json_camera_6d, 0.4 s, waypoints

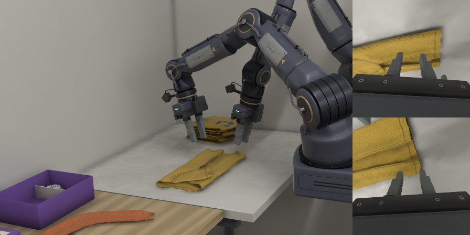R 208 71 1874, -17 92 34, 65 -16 75, 33. L 70 60 1878, 27 96 10, 70 -27 66, 34. Base. Camera 1362, -5 -97 -23
{"right": {"position": [0.208, 0.071, 1.874], "rotation": [-0.743, -0.348, 0.571, 0.647, -0.157, 0.746], "gripper": 0.033}, "left": {"position": [0.070, 0.060, 1.878], "rotation": [-0.664, 0.108, 0.740, 0.697, -0.271, 0.664], "gripper": 0.034}, "base": [0.000, 0.000, 0.000]}

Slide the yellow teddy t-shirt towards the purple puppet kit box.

{"right": {"position": [0.208, 0.090, 1.878], "rotation": [-0.842, -0.321, 0.433, 0.510, -0.217, 0.832], "gripper": 0.033}, "left": {"position": [0.090, 0.075, 1.924], "rotation": [-0.803, 0.166, 0.572, 0.528, -0.246, 0.813], "gripper": 0.034}, "base": [0.000, 0.000, 0.000]}
